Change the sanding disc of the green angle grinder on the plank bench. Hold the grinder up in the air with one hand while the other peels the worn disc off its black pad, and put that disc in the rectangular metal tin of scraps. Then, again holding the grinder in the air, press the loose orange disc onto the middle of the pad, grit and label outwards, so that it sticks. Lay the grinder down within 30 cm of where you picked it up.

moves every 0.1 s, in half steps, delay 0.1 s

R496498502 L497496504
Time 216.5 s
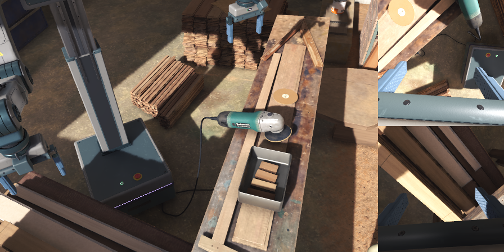C545 R393671376500600500591500542110e357648453 L538673529500600500409500458110e526594616

R498502502 L497500504e498514500
R498516502e502516498 L497514504e498526500
R498536500e502534498 L497532504e498546502
R496552501e500546500 L497550504e494574503
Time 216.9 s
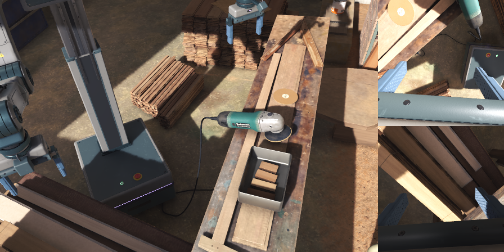C545 R393673376500600500591500542110e357649453 L538675530500600500409500458110e526595616

R498560500e500552500 L498558502e491594505
R498558500e500552500 L498556502e493586505
R498550502e502550498 L499548504e498564500
R496536502e503546496 L497534504e505524495
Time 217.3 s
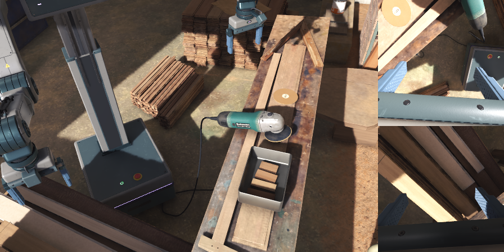C545 R393684376500600500591500542110e357658453 L538686529500600500409500458110e525608617

L495518505e505506495
R496504501 L496502502
hold
hold
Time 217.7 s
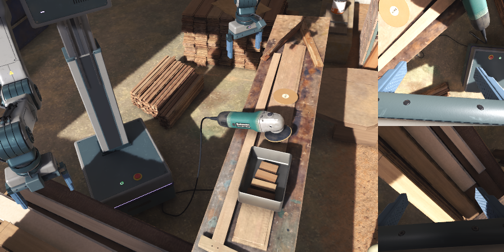C545 R393688376500600500591500542110e357664453 L538689529500600500409500458110e526610616

hold
hold
L496500501499510496486
L493504495497522492500
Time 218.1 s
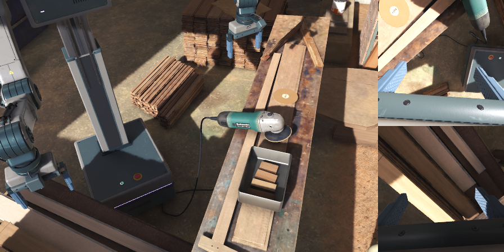C545 R393688376500600500591500542110e357664453 L538689529500600500409500458110e526611616

L488512485497540488500
L485520478496556482500
L482528466497574476500
L481532458498588470500
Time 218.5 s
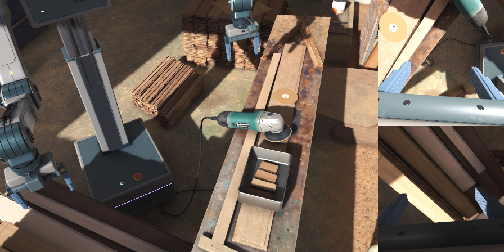C545 R393688376500600500591500542110e357664453 L536692526507600497402507484096e523623617

L478536454502596466500
L478536452505598461500
L478534452509598459500
L478534452515596458500
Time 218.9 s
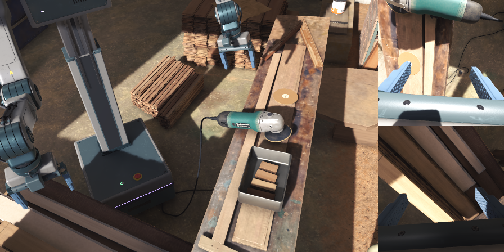C545 R393688376500600500591500542110e357664453 L533699518524596489413527541096e513649615

L478534452519594455500
L478534452522594453500
L478534452528592450500
L476534455532590448500
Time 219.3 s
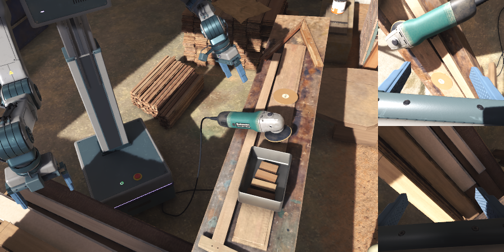C545 R393688376500600500591500542110e357664453 L530706509541589480460537584096e496672609

L476534453536586447500
L478532454538582447500
L481528458536572449500
L482522466531560456500
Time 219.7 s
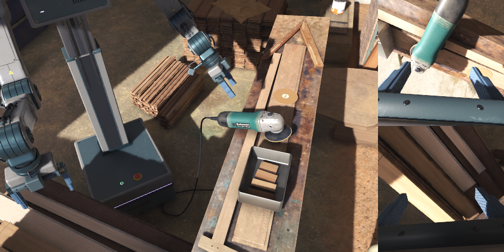C545 R393688376500600500591500542110e357664453 L526713500555579473519520596096e476688602

L485516474524544467500
L490510483517530476500
hold
L498500498503506494500
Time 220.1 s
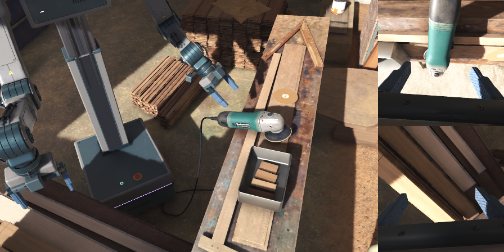C545 R393688376500600500591500542110e357664453 L523716495563571468546500589096e463694598

hold
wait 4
L496496502
L496494502
hold
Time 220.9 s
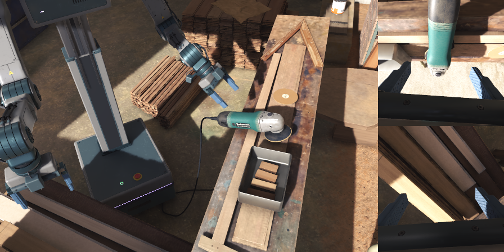C545 R393688376500600500591500542110e357664453 L523716495563570468547498588096e461694598

hold
hold
L502510500500500500493
L506524497500500500488
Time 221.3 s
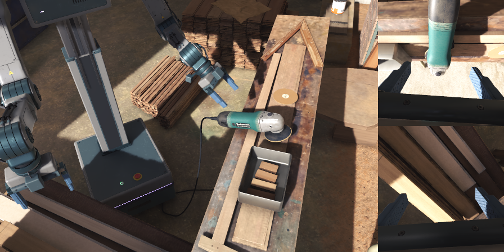C545 R393688376500600500591500542110e357664453 L523716495563570468547498588096e461694598

L511546493500500502500
L517562490500500502492
L524576485
L530582482
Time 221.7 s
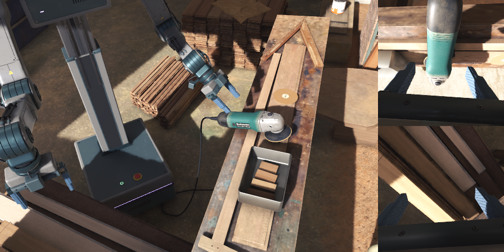C545 R393688376500600500591500542110e357664453 L526725494563571468547499588082e460695597

L534580482
L532572484
L528556484500500500500
L525544487500500500497
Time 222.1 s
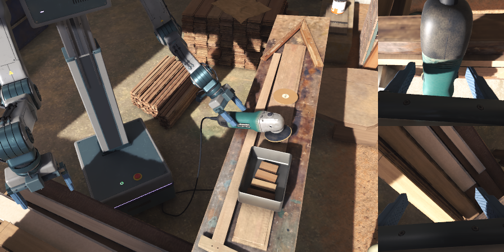C545 R393688376500600500591500542110e357664453 L532739490563571468547498588082e460696591

L517530492500500500497
L511518495500500500497
L506508499500500500497
L502500500500500500497
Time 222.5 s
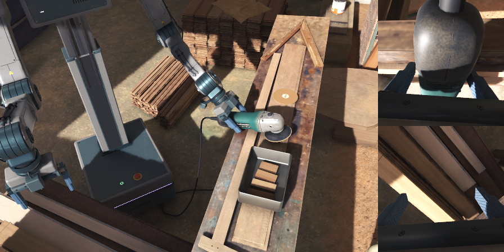C545 R393688376500600500591500542110e357664453 L535745489563571468547498588081e461696588

hold
hold
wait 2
L498496500500500500460
L498496500500500500460
